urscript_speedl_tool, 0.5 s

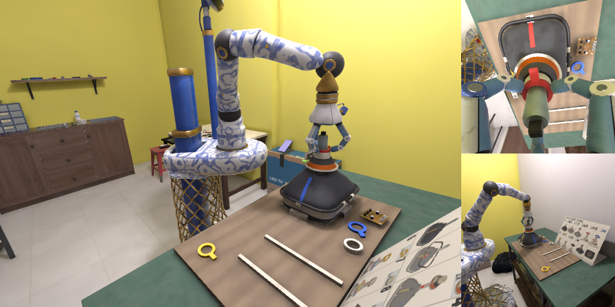R 277 232 651, 0 100 0, 3 0 -100, 44, tips 0 -32 133, 26 14 132, -25 14 132. Base. Camera 435, -2 32 95, 100 6 0

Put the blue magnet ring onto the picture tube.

speedl(in_tool([0.000, 0.000, -0.005, 0.00, 0.00, 0.00]), a=5)
rq_move(162)
set_thumb([0.000, -0.003, 0.004])
set_index([0.005, 0.003, 0.006])
set_middle([-0.005, 0.005, 0.006])
set_base([0.000, 0.000, 0.000])
